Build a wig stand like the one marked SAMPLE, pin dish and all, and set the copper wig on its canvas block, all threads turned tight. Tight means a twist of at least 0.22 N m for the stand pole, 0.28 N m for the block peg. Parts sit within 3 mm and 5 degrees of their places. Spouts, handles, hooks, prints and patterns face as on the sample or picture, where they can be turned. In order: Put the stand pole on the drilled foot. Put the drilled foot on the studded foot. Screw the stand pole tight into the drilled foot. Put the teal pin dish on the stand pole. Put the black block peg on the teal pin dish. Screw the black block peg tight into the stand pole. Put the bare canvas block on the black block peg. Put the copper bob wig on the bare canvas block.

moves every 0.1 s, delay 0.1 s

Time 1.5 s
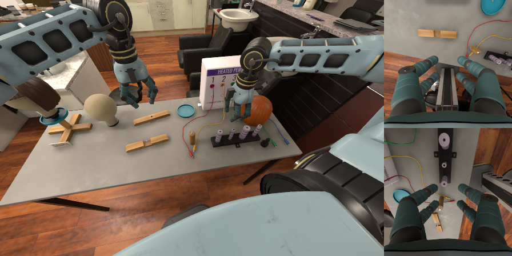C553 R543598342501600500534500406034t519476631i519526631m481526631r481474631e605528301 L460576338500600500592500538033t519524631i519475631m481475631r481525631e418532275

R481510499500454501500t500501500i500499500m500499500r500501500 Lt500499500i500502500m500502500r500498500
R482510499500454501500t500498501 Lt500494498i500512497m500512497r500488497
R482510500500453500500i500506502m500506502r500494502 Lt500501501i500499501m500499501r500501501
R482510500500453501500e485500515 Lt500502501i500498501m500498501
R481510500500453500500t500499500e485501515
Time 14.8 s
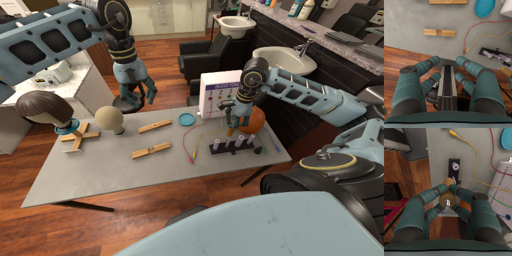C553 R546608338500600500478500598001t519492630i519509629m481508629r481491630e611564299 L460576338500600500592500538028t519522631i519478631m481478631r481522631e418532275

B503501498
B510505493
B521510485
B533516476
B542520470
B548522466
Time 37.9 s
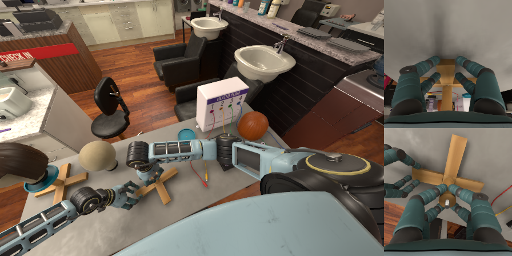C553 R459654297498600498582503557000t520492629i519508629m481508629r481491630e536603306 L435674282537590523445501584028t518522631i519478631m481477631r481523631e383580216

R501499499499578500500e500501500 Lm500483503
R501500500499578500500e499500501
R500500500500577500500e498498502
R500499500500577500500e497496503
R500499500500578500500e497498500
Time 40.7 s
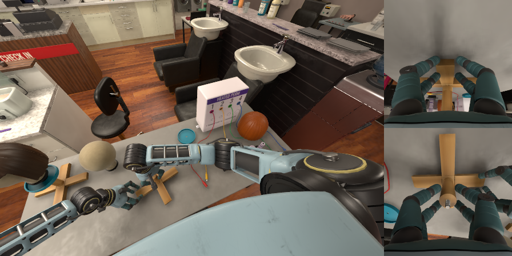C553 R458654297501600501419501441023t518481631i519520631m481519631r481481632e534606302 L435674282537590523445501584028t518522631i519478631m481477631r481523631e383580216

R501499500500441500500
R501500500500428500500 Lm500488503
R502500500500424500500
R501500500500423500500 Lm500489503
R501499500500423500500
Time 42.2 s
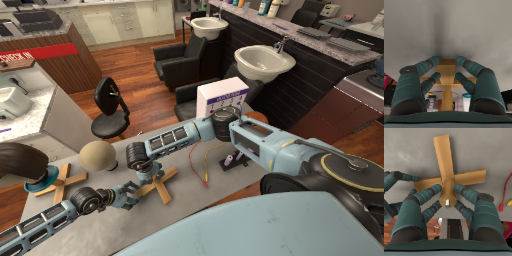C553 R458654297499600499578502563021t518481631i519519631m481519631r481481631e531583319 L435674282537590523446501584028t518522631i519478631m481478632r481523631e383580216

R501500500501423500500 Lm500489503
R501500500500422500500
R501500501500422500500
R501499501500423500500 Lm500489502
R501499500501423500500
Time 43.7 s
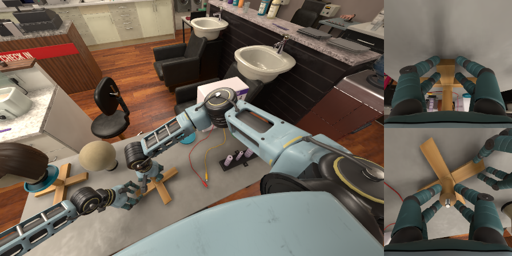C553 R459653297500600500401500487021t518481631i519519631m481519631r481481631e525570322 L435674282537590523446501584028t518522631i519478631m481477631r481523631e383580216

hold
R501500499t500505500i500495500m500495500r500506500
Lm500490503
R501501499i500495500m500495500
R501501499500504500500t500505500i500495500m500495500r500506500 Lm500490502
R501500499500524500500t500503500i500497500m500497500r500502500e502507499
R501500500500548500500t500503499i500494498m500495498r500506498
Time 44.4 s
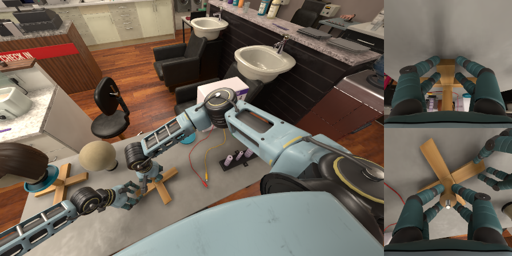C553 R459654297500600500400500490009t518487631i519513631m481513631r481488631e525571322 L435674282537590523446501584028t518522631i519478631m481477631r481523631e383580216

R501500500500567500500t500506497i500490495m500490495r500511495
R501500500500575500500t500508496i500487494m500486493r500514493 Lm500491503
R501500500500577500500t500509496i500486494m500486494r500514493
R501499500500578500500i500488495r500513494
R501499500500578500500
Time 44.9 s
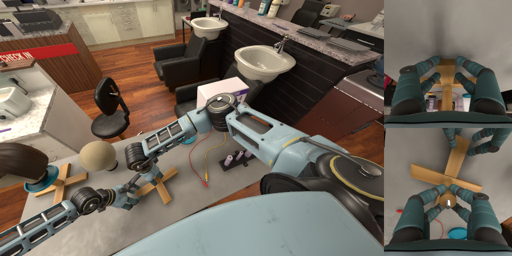C553 R459654297500600499434500576002t519491629i519509630m481509629r481491630e527576321 L435674282537590523446501584028t518522631i519478631m481477631r481523631e383580216

R501499499500578500500
R501499499500577500500
R501499499500577500500
R500499499500577500500e506517495
R500499500500578500500
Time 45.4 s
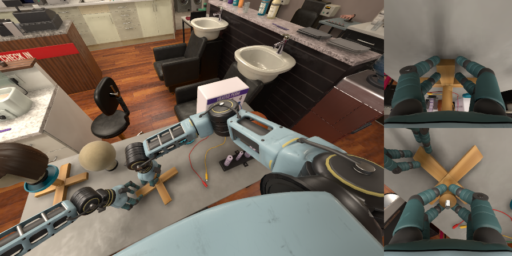C553 R459654297500600499539501592002t519491629i519509630m481509629r481491630e529581320 L435674282537590523446501584028t518522631i519478631m481477631r481523631e383580216

R500499500500578500500
R501499499500578500500
R501499499500577500500
R501499499500577500500 Lm500491504
R500499500500577500500
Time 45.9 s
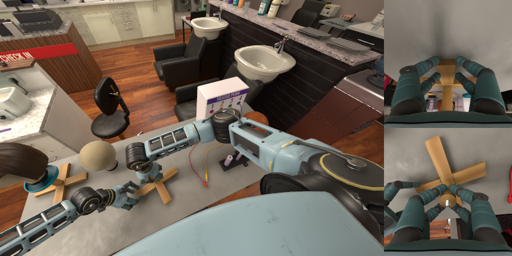C553 R459654297499600499600501505002t519491629i519509630m481509630r481491630e532588317 L435674282537590523446501584028t518522631i519478631m481477631r481523631e383580216

R501499500500578500500
R500499499500578500500 Lm500491503
R501499499500578500500e504521486
R500499500500577500500
R500499500500577500500
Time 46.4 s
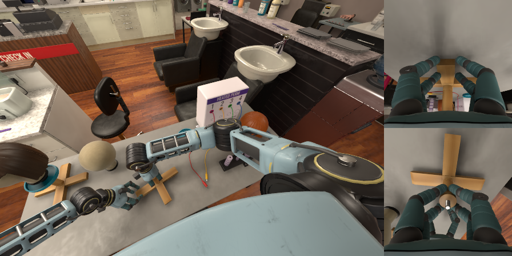C553 R459654297499600500548500412002t519491629i519509630m481509630r481491630e534596312 L435674282537590523446501584028t518522631i519478631m481478632r481523631e383580216

R500499500500577500500
R501499499499578500500
R501499499499578500500
R501499499500574500500 Lm500491502
R501499499500553500500
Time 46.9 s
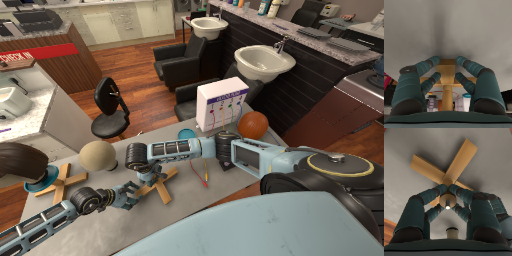C553 R458654297500600499442499419001t519491629i519509630m481509630r481491630e535604305 L435674282537590523446501584028t518522631i519478631m481478632r481523631e383580216

hold
R501499500 Lm500491502
Rt499505499i500491496m500491497r500510496
Rt499503499i500493497m500493497r500508497
hold
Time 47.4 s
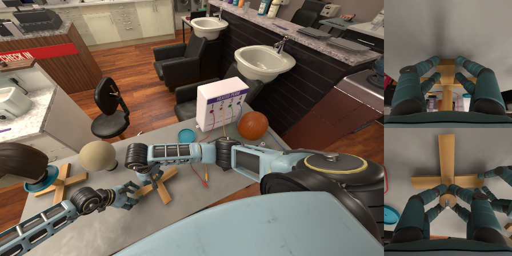C553 R459654297500600500417499444002t519491630i519509630m481509630r481491630e535605303 L435674282537590523446501584028t518522631i519478631m481477631r481523631e383580216

Rt500502499i500494498m500494498r500507497
Rt500498500i500500499m500500499r500501499
Rt500493501i500507501m500507501r500493500
Rt499491501i500509501m500509501r500491501
Rt499491501i500510501m500510501r500491501
Rt499495501r500493501
Rt500499500i500503500m500503500r500497500
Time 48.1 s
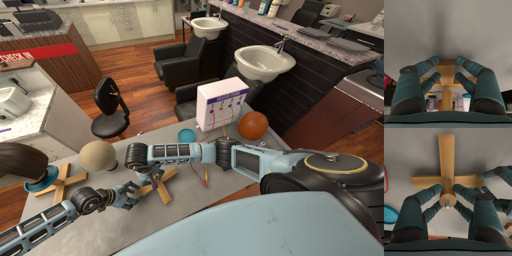C553 R458654297499600500417499444022t518481631i519519631m481518631r481482631e535605303 L435674282537590523446501584028t518522631i519478631m481477631r481523631e383580216

Ri500500499r500499500
R501500500500487500500i500499500m500499500r500501500
R500500500500463500500
R500500500501441500500 Lm500492503
R501500500501428500500
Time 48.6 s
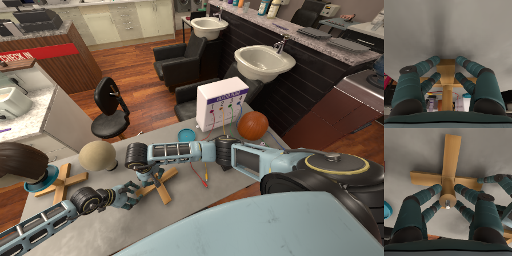C553 R458654297500600500440500420022t519481631i519519631m481519631r481481631e534603306 L435674282537590523446501584028t518522631i519478631m481477631r481523631e383580216

R501499500500424500500
R501499500500423500500
R501499500500423500500
R501500500500423500500e497483513
R501500500500423500500
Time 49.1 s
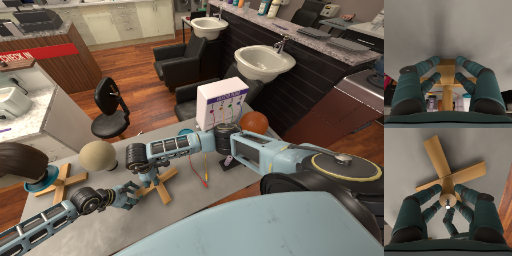C553 R458654297499600500544500410021t519481631i519519631m481518631r481481631e533595313 L435674282537590523446501584028t518522631i519478631m481478631r481523631e383580216

R501500500500422500500
R501499500500422500500
R501499500500422500500
R501499500500423500500
R500500500500423500500
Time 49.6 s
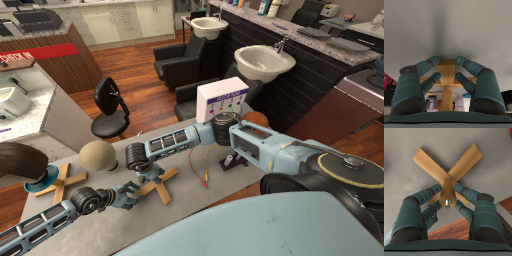C553 R458654297500600500600500501021t519481631i519519631m481518631r481481631e531587318 L435674282537590523446501584028t518522631i519478631m481478631r481523631e383580216

R501500500500423500500
R501500500500423500500 Lm500491504
R501500500500423500500
R501500500500423500500
R501500500500422500500 Lm500491503
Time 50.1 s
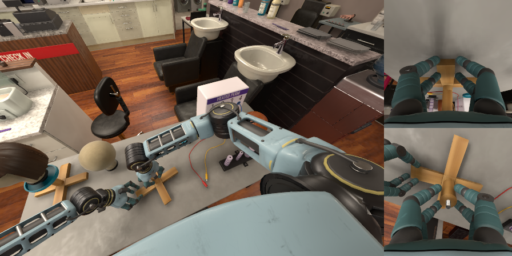C553 R458654297500600500543500590021t519481631i519519631m481518631r481481631e529580320 L435674282537590523446501584028t518522631i519478631m481478632r481523631e383580216

R501499500500422500500
R501499500500422500500
R500499500500423500500e497490502
R500500500500423500500
R501500501500423500500 Lm500491502
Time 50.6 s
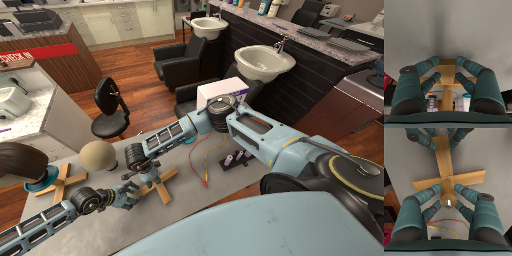C553 R458654297500600500438500578021t519481631i519519631m481518631r481481631e527575321 L435674282537590523446501584028t518522631i519478631m481478632r481523631e383580216

R501500501500422500500
R501500500500422500500
R501500500500436500500 Lm500491502
R500499499500460500500
hold
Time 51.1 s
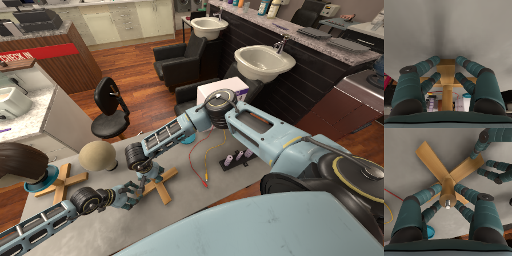C553 R459654297499600500400499492021t519481631i519519631m481518631r481481631e526571322 L435674282537590523446501584028t518522631i519478631m481477631r481523631e383580216

R501500500
R501500500500499500500
hold
hold
Rt500504500i500495500m500496500r500506500
hold
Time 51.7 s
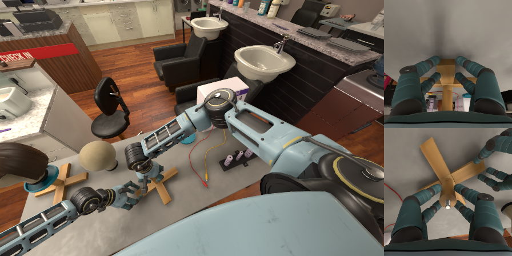C553 R458654297499600500401499487020t519482631i519518631m481518631r481482631e525571322 L435674282537590523446501584028t518522631i519478631m481477631r481523631e383580216

R501499500500500499500t500504500i500495500m500495500
R501499500500504499500t500504500i500495500m500495500r500506500
R501500500500525500500t500504500i500495500m500496500r500504500
R501500500500549500500t500504500m500496500
R501500500500567500500t500502499i500496498m500497499r500504498
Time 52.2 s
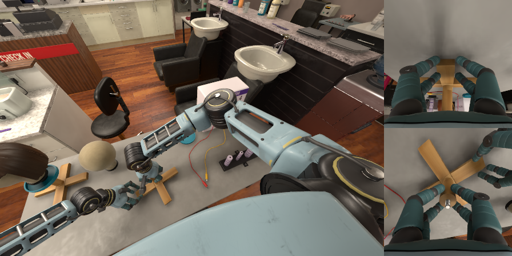C553 R459654297500600500401500510008t519487631i519512631m481512631r481489632e525571322 L435674282537590523446501584028t518522631i519478631m481477631r481523631e383580216

R501500500500575500500t500505497i500492496m500491496r500509495
R501500500501577500500t500508496i500486493m500486493r500514493
R501500500501578500500t500509497i500486494m500486494r500515494
R501499500501577500500r500514494e506515497
R501499500500577501500 Lm500492503
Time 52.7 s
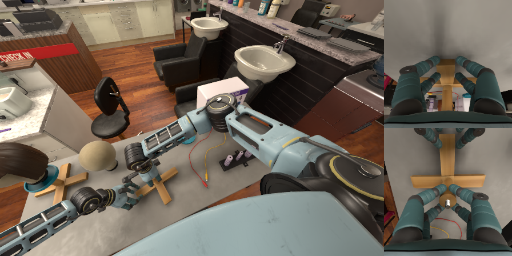C553 R459654297501600500463500593002t519491630i519509630m481508630r481491630e527576321 L435674282537590523446501584028t518522631i519478631m481477631r481523631e383580216

R501499500500577501500
R501500500501578500500i500487494
R500500499501578500500
R500500499501578500500
R500499500500578500500
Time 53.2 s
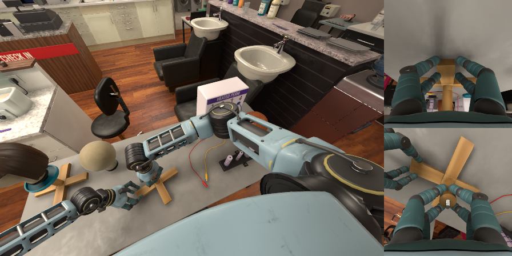C553 R459654297500600500567500574002t519491630i519509630m481508630r481492630e529582319 L435674282537590523446501584028t518522631i519478631m481478631r481523631e383580216

R500500500500578501500
R501500500500577500500
R501500500501577500500
R501500499500577500500
R501500500500578500500
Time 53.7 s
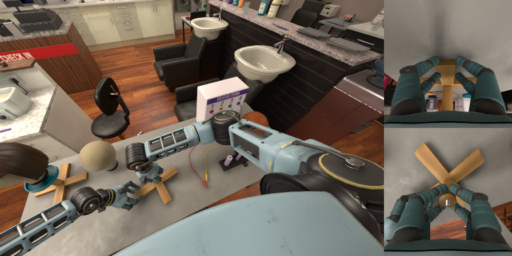C553 R459654297500600500596500472002t519491630i519509630m481508630r481492630e532589317 L435674282537590523446501584028t518522631i519478631m481478631r481523631e383580216

R501499500500578500500
R501499500500578500500e504521487
R501500500501577500500
R501500500501577500500
R501499500500577500500
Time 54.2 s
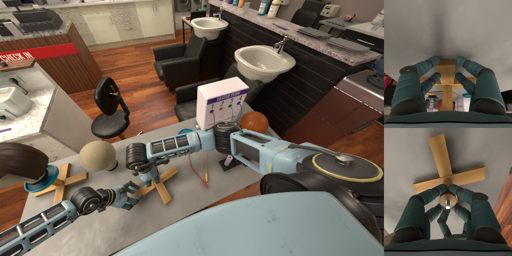C553 R459654297500600500517500401002t519491630i519509630m481508630r481492630e534597311 L435674282537590523446501584028t518522631i519478631m481478631r481523631e383580216

R501499500500578500500
R501499500500578500500
R501500500500573500500
R501500499500552500500 Lm500491503
R501499499500529500500
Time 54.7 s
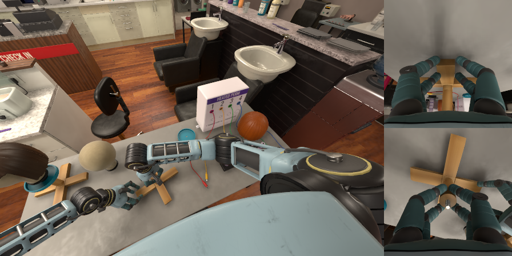C553 R459654297500600500423500437002t519491630i519509630m481508630r481492630e534604305 L435674282537590523446501584028t518522631i519478631m481478631r481523631e383580216

hold
Rt499504498i500491496m500492497r500509496
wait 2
R501500500500499500500t499499501i500496499m500497500r500504499
Rt499478506i500520506m500521506r500481506
Rt499453504i500546504m500547504r500453504
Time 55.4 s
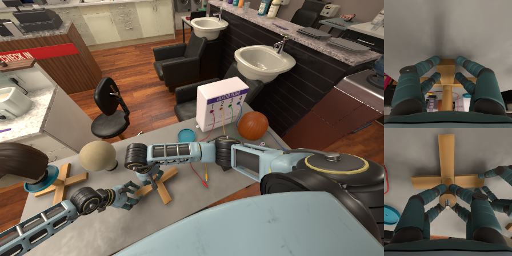C553 R458654297500600500417500444004t519490630i519510631m481509631r481491631e534604304 L435674282537590523446501584028t518522631i519478631m481478631r481523631e383580216

R501499500t500449500i500552500m500553500r500445499
R501493500t500462496i500543496m500543496r500456496
R501484500
R501469500r500490497
R502458503500501500500t500498499
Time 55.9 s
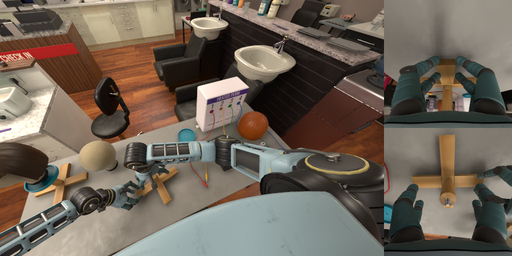C553 R459651297500600500417500444112t518435632i519563632m481564632r481436632e534604305 L435674282537590523446501584028t518522631i519478631m481478631r481523631e383580216

R510462519500506500500
R519476537500512500500
R527494553500517500500
R531506561500518500500
R532515562500518500500
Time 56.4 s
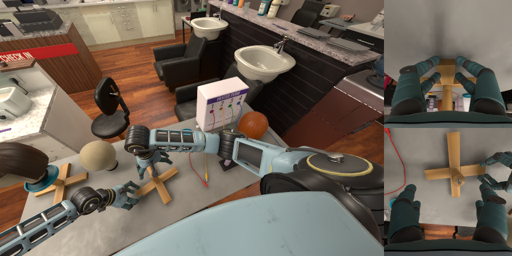C553 R464640309500600500411500455112t518434631i519566631m481566631r481434631e541601310 L435674282537590523446501584028t518522631i519478631m481478631r481523631e383580216

R532519562500517500500
R531523561501516499500
R531525561501515499500
R531527560501514500500
R530528559501514500500
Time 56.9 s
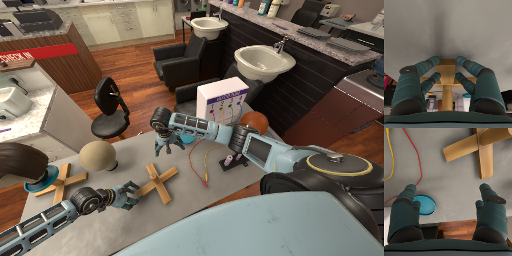C553 R477649335500600499403500478112t518434631i519566631m481566631r481434631e550599314 L435674282537590523446501584028t518522631i519478631m481478631r481523631e383580216

R530529559501515500500
R530529558501516500500
R528528555501516500500
R526525549501514500500
R520520538501511500500
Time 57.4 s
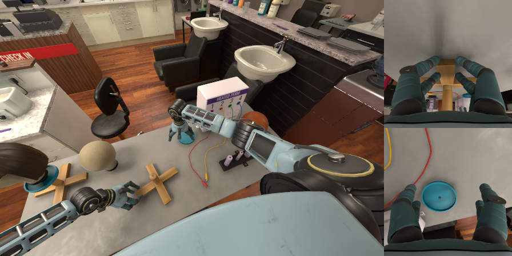C553 R489661359500600499400500499112t518434631i519566631m481566631r481434631e550597316 L435674282537590523446501584028t518522631i519478631m481478631r481523631e383580216

R514513526501507500500
R507507514501504500500
hold
hold
hold
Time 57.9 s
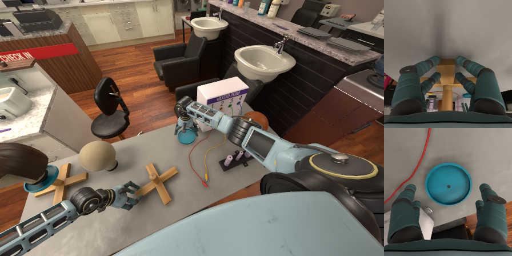C553 R494666368500600499400500508112t518434631i519566631m481566631r481434631e548595317 L435674282537590523446501584028t518522631i519478631m481478631r481523631e383580216

hold
hold
hold
R499501499 Lm500492503
hold
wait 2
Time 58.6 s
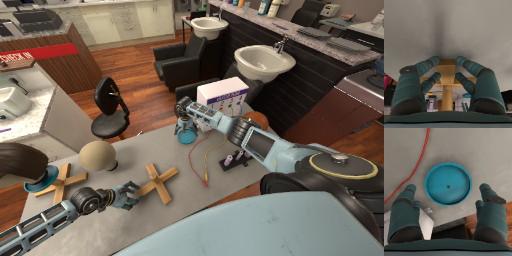C553 R494666368500600500400500508112t518434631i519566631m481566631r481434631e548595317 L435674282537590523446501584028t518522631i519478631m481478631r481523631e383580216

hold
R500506500
R500513500 Lm500491503
R500522500
R500526500
R501525500
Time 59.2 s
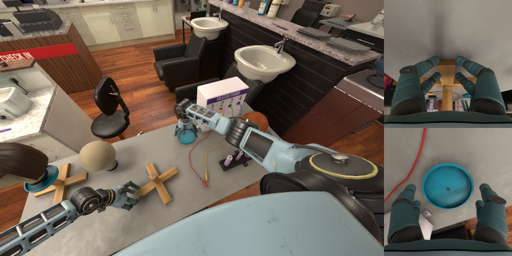C553 R494672368500600499400500508112t518434631i519566631m481566631r481434631e545596316 L435674282537590523446501584028t518522631i519478631m481478631r481523631e383580216

R501519500
R501511500
hold
hold
R500500499
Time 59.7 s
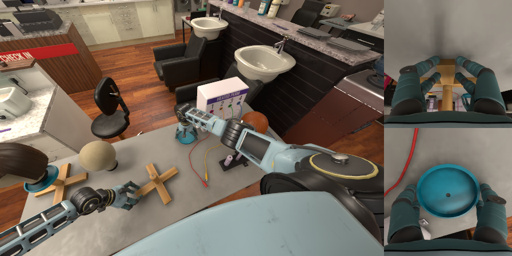C553 R494677368500600500400500508112t518434631i519566631m481566631r481434631e541596315 L435674282537590523446501584028t518522631i519478631m481478631r481523631e383580216

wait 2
Rt500505500i500495500m500495500r500505500
hold
Lm500491502
Rt500501500i500499500m500498500r500501500
Rt500505502i500492503m500491503r500507503
Rt500510503i500485504m500484505r500515504
Rt500513504i500481505m500480505r500519505
Rr500518504 Lm500492503
R500497500
